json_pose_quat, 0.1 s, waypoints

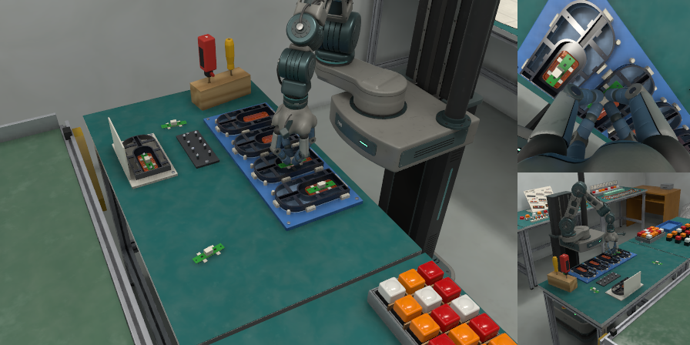R 353 30 870, 1 0 -100, -1 -100 0, 8, tips 0 -14 156, 17 0 157, 0 14 156, -15 0 157. Base. Camera 936 941 1675, -37 -69 -62, -88 47 -1
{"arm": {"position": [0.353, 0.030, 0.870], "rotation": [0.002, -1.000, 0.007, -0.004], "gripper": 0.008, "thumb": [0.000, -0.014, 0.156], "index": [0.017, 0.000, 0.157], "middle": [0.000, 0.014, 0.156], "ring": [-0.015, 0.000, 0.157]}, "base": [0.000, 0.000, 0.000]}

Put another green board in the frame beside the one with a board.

{"arm": {"position": [0.319, -0.001, 0.868], "rotation": [-0.001, -1.000, 0.013, 0.001], "gripper": 0.000, "thumb": [0.000, -0.008, 0.153], "index": [0.002, -0.001, 0.149], "middle": [0.000, 0.004, 0.151], "ring": [0.000, -0.001, 0.149]}}
